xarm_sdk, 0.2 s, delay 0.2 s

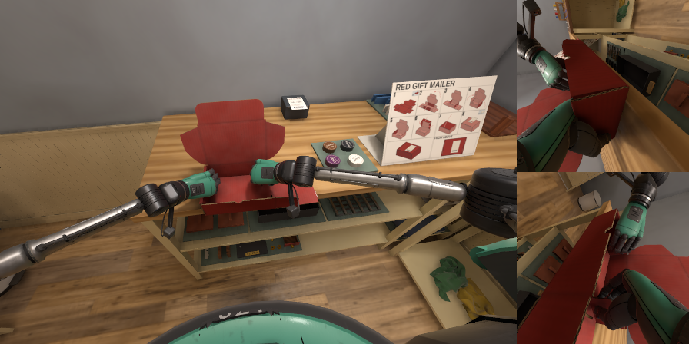R 499 -93 37, 58 -14 -81, 24 97 0, 4, tips 15 36 123, 20 56 124, 1 53 124, -12 52 121, -27 53 109. L 517 99 29, 80 2 -60, 2 100 6, 3, tips 15 -38 123, 21 -56 123, 4 -56 125, -13 -55 122, -28 -57 109. Base. Head -9 47. Camera 87 -12 546, 66 -10 -75, -15 -99 0
right.set_servo_cartesian([498.9, -93.4, 37.4, 179.8, 36.3, 165.9])
right.set_gripper_position(35)
right.move_thumb(15.3, 36.0, 123.4)
right.move_index(19.8, 56.4, 124.2)
right.move_middle(1.0, 53.4, 123.8)
right.move_ring(-12.5, 52.0, 120.6)
right.move_little(-27.3, 52.9, 108.9)
left.set_servo_cartesian([517.2, 99.3, 28.6, 174.2, 53.0, 174.2])
left.set_gripper_position(30)
left.move_thumb(14.7, -37.7, 123.2)
left.move_index(20.7, -56.3, 122.9)
left.move_middle(3.6, -55.7, 124.9)
left.move_ring(-13.0, -54.9, 121.6)
left.move_little(-27.9, -57.1, 109.5)
base.move(0.0, 0.0, 0.0)
head.move(-8.6, 47.0)

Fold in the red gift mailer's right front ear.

right.set_servo_cartesian([464.9, -89.2, 85.1, 177.7, 35.6, 162.2])
right.set_gripper_position(263)
right.move_thumb(15.0, 22.1, 123.9)
right.move_index(20.9, 70.4, 125.1)
right.move_middle(3.5, 69.9, 125.0)
right.move_ring(-12.7, 69.2, 121.7)
right.move_little(-27.6, 72.5, 109.1)
left.set_servo_cartesian([519.5, 100.8, 19.7, 173.9, 55.3, 173.7])
left.set_gripper_position(0)
left.move_thumb(20.6, -75.2, 101.3)
left.move_index(20.0, -42.3, 116.8)
left.move_middle(4.7, -43.6, 118.9)
left.move_ring(-11.9, -49.0, 119.6)
left.move_little(-27.8, -57.4, 109.4)
